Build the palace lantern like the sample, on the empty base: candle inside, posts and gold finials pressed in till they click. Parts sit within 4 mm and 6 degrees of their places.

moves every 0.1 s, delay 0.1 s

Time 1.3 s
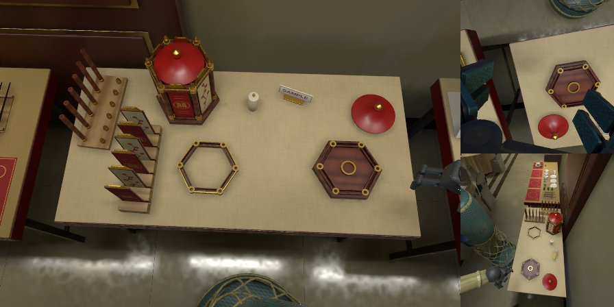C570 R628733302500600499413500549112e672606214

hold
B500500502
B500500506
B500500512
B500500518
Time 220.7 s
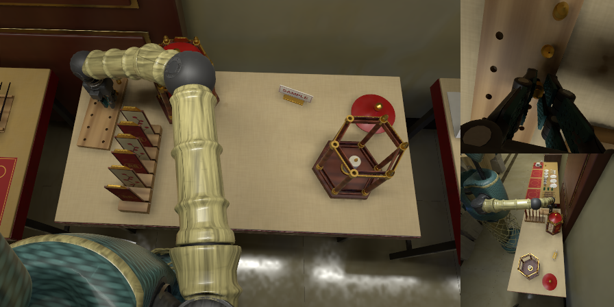C570 R383794406500600501599500486013e475673356

R505438496
R508437494e519453495
R511437492
R517439490
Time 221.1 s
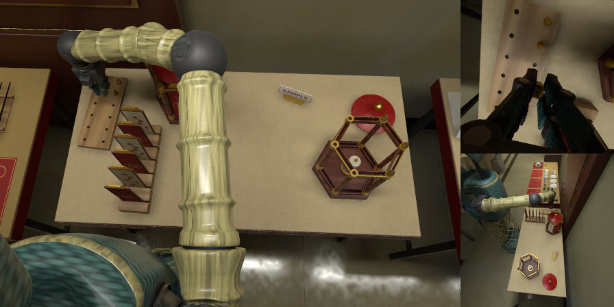C570 R386767404500600501599500487013e483653354

R522442486
R530448482
R538457476
R546470472
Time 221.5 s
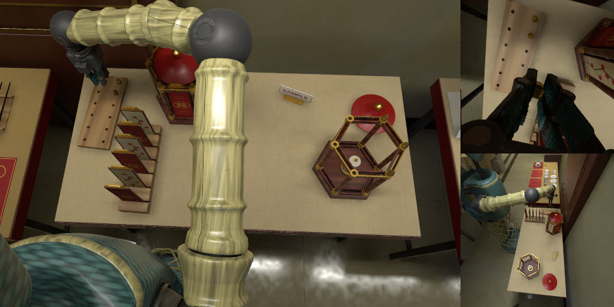C570 R397744398500600501599500487013e499635349

R551483469
R555494468
R557499469
R558501470
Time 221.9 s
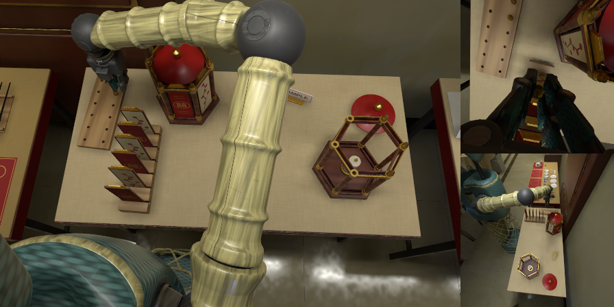C570 R422737383500600501599500487013e522626341

R558501471
R559501472
R559500474499500500500
R559501474
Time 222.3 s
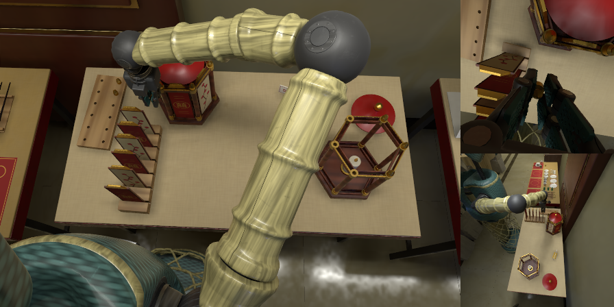C570 R447737371500600501599500487013e545622329

R561501475
R560501475e552503461
R561500475e552505457
R560501476e549506455
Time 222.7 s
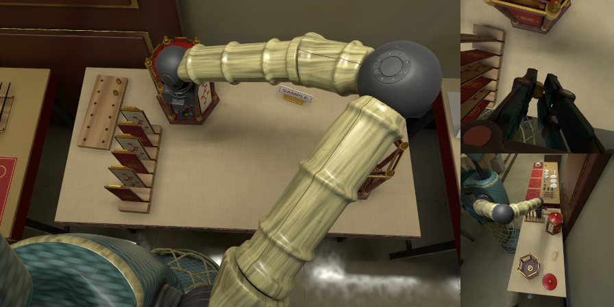C570 R470737362499600501599501487013e568623311

R560501477e548507451
R561501477e546510448
R561501477e544512445
R562501477e542516441
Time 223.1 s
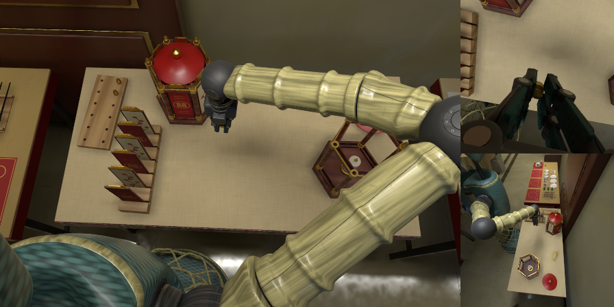C570 R499737351499600501599501487013e588627289

R562501478e539519438
R561500478e535523437
R561500478e532526435
R562501478e528531434
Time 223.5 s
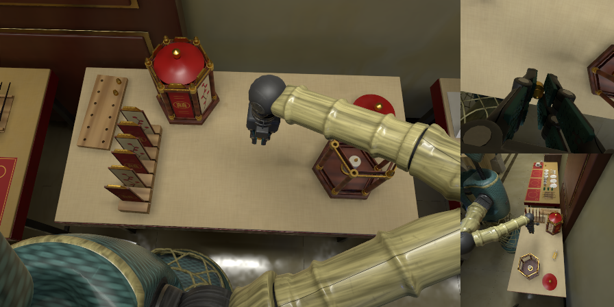C570 R525737342499600501599501487013e604637260

R562501478e524536434
R562501478e520541434
R562501478e515545436
R562503478e510553440
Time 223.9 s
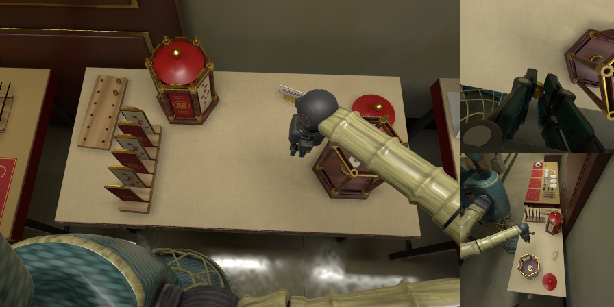C570 R552737332498600501599502487013e614655231

R561504478499500498500
R558507479
R554511481
R542515485
